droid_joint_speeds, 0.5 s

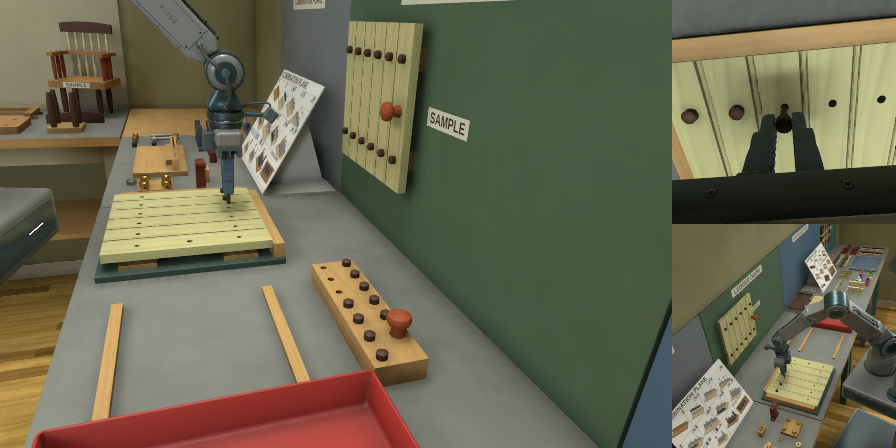R joints -59 39 -32 105 29 44 -2, 474 284 900, 0 0 -100, 22 -98 -1, 13. Torso joints 525. Base. Camera 581 -661 1212, 11 92 -38, 99 -10 5

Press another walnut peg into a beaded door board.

[0.06, 0.10, 0.08, 0.01, 0.06, -0.11, -0.04, 1.00, 0.000, 0.000, 0.000, 0.000]
